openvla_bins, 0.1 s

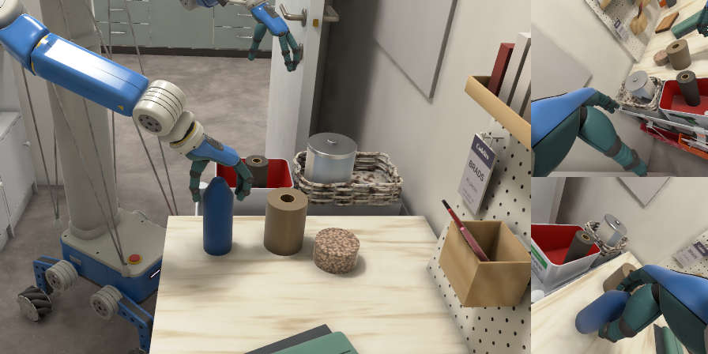R -92 32 987, -6 85 53, 96 -10 27, 69, tips 15 5 124, 21 89 125, 4 89 126. L 14 -295 1284, -6 85 52, -86 -31 41, 96, tips 15 12 123, 21 -106 124, 4 -106 125. Base. Camera 1420, 6 -85 -52

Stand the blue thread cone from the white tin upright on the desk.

128 130 130 128 128 128 165 128 130 128 128 126 128 128 127 128 128 128 128 128 128 128 255 128 128 128 128 128 128 128 128 128 128 128 128
